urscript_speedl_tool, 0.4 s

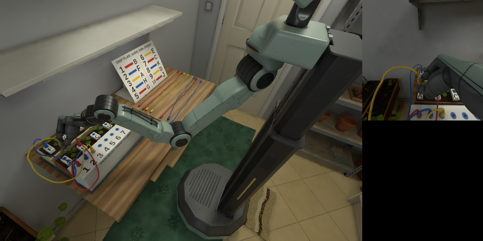R -408 582 405, -40 81 -44, -74 0 68, 1, tips 21 41 149, 23 68 151, 8 54 76, -14 52 67. Base. Camera 1613, 6 72 69, 100 -9 0

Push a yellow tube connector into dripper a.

speedl(in_tool([-0.114, 0.069, 0.045, 0.00, 0.00, 0.00]), a=5)
rq_move(255)
set_thumb([0.000, 0.000, 0.000])
set_index([0.000, 0.000, 0.000])
set_middle([0.000, 0.000, 0.000])
set_ring([0.000, 0.000, 0.000])
set_base([0.000, 0.000, 0.000])
